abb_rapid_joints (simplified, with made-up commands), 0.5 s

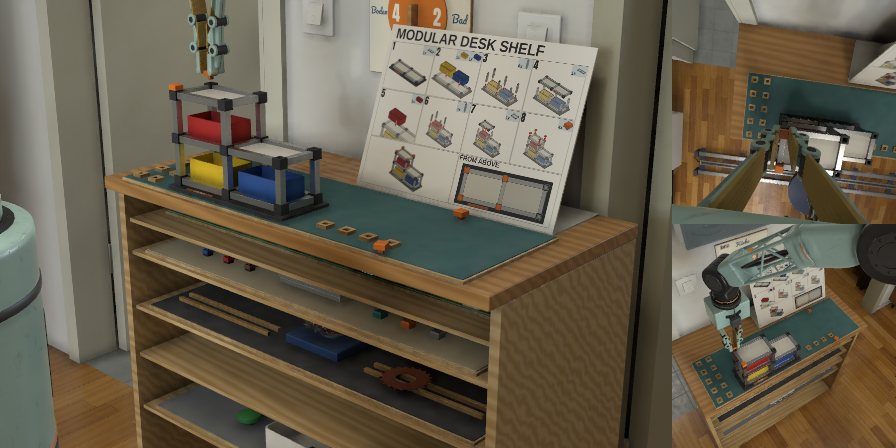R joints -28 40 89 0 50 28, 777 398 230, 0 0 -100, 0 -100 0, 17. Torso joints 162. Camera -450 -1080 558, 69 65 -32, 69 -73 -1
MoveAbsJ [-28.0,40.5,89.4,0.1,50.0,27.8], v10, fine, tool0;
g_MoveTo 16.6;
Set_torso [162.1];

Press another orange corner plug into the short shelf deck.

MoveAbsJ [-28.0,41.4,90.1,0.0,48.5,27.9], v40, fine, tool0;
g_MoveTo 0.0;
